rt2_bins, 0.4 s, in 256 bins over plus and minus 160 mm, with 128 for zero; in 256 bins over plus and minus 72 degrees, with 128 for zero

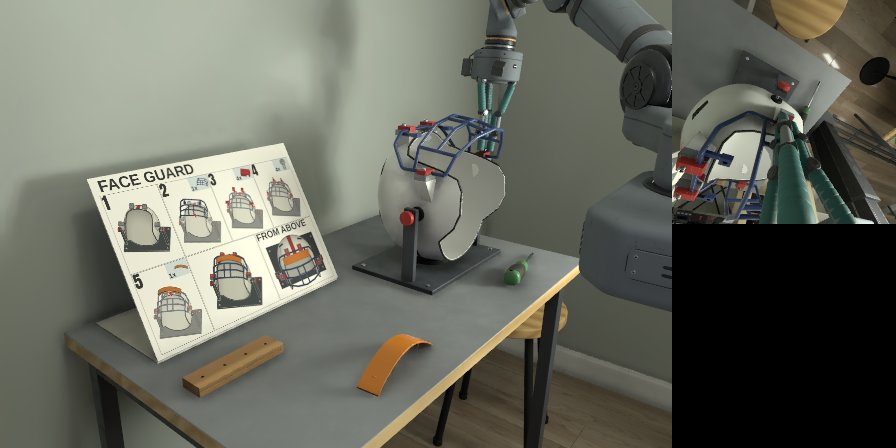R 537 -385 249, 1 12 -99, -33 -94 -12, 8. Camera -15 760 472, 62 -72 -31, -76 -65 0

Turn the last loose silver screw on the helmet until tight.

0 128 128 128 124 137 43 244
